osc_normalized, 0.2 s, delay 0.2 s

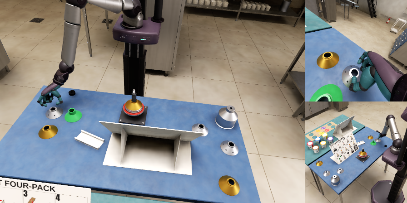R 544 -362 55, 35 14 -93, 37 -93 0, 28, tips 16 17 107, 16 76 107, 6 43 74, -10 40 66, -21 39 60. Base. Camera 1306 211 893, -73 -2 -68, -9 99 7

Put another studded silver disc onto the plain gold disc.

[0.001, 0.001, -0.099, 0.000, 0.000, 0.000, 0.42, 0.000, 0.000, 0.000, 0.000, 0.000, 0.000, 0.000, 0.000, 0.000, 0.000, 0.000, 0.000, 0.000, 0.000, 0.000, 0.000, 0.000, 0.000]
